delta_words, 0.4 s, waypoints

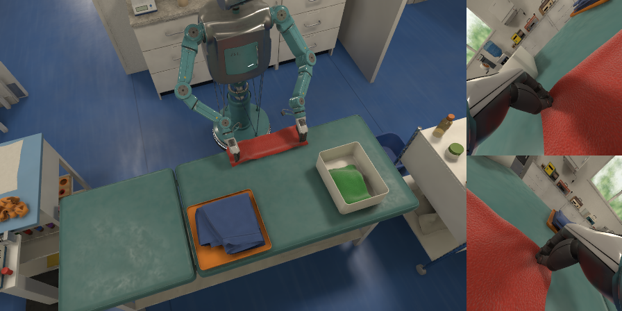R -84 1535 966, 7 97 -21, 28 -22 -94, 0, tips 13 43 123, 21 47 125, 6 48 125. L 293 1535 1083, 6 98 -21, -28 22 94, 0, tips 15 -44 123, 22 -48 125, 7 -47 124. Base. Camera 2253, -6 84 54, 100 7 0

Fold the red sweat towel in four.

R right 2 near 6 tipaway 0t505528486i497481490m499490494 L right 1 down 1 near 4t504473486i496521489m498508495 B500500500
